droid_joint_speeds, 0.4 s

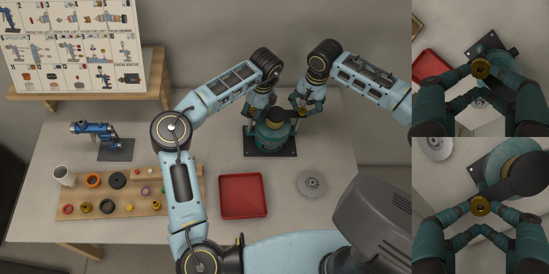R joints 101 13 -98 62 102 -90 -13, 568 -65 202, 0 0 -100, 50 87 0, 22, tips 19 -19 130, 19 19 130, -19 5 126, -19 -5 126. L joints 103 21 -99 75 -78 88 14, 541 86 203, 0 0 -100, 78 -62 0, 22, tips 18 19 130, 19 -19 131, -19 -5 126, -19 5 126. Torso joints 645. Base. Camera -10 200 1032, 49 5 -87, 2 -100 -4

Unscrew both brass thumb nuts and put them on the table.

[-0.05, -0.10, 0.10, -0.06, -0.07, -0.05, -2.15, 0.94, 0.000, 0.000, 0.000, 0.000, 0.000, 0.000, 0.000, 0.000, 0.000, 0.000, 0.000, 0.000, 0.08, -0.12, -0.18, -0.23, 0.14, -0.08, 2.07, 0.94, 0.000, 0.000, 0.000, 0.000, 0.000, 0.000, 0.000, 0.000, 0.000, 0.000, 0.000, 0.000, 0.001, 0.000, 0.000, 0.000]
